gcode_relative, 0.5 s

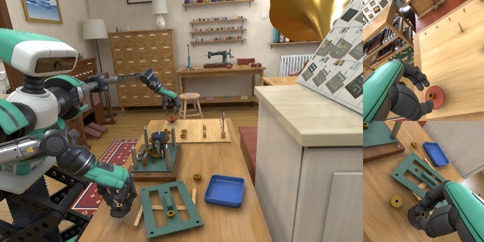R 477 -302 48, 0 0 -100, 94 33 0, 4, tips 15 37 123, 24 54 125, 6 57 125, -10 43 56, -22 42 51. L 535 402 66, 0 0 -100, -97 -25 0, 25, tips 15 -27 124, 24 -67 125, 6 -67 126, -10 -40 66, -21 -39 59. Base. Camera 690 -790 435, -8 94 -33, 100 7 -6

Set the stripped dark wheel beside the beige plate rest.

T1 G91 G1 X0.1 Y0.6 Z-2.6 A-0.1 B-0.5 C0.0 S0.0
T1 M100 (thumb) -0.9 -0.1 -0.3
T2 G91 G1 X0.3 Y-0.8 Z-12.1 A0.0 B0.0 C0.0 S25.0
